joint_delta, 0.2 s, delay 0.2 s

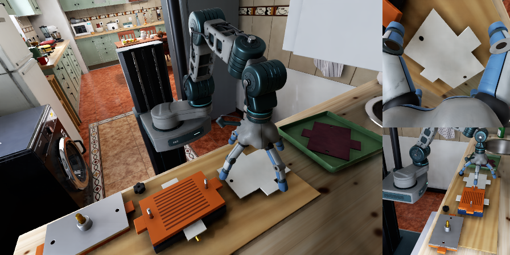R joints -70 75 20 94 0 66 -95, 516 116 63, 0 0 -100, 1 100 0, 160, tips 0 -108 148, 108 0 148, 0 108 148, -108 0 148. Torso joints 583. Base. Camera 798 -184 484, -76 31 -58, 45 89 -11

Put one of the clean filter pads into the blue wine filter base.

R476524516486500498499500t500500500i500500500m500499500r499500500 B500500500
